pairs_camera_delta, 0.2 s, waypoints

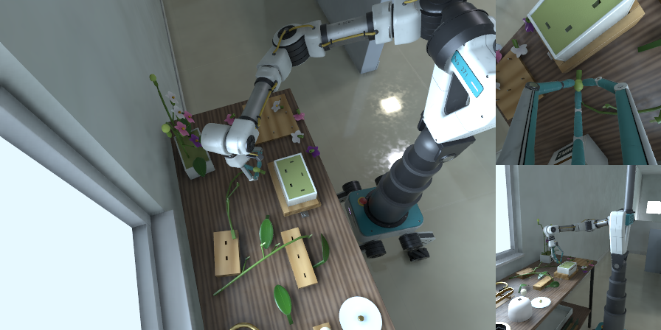R 27 15 1137, 37 30 88, -69 72 4, 18, tips 0 -15 199, 14 8 199, -14 7 199. Base. Camera 1079, -10 -46 -88

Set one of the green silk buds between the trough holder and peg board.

position x=+13 y=-55 z=+36 rotation rx=-1.2 ry=-4.7 rz=-6.2 grip=-15 thumb thumb_x=+0 thumb_y=+5 thumb_z=-1 index index_x=-9 index_y=-5 index_z=-3 middle middle_x=+9 middle_y=-5 middle_z=-3 | base forward=+0 left=+0 turn_left=+0.0
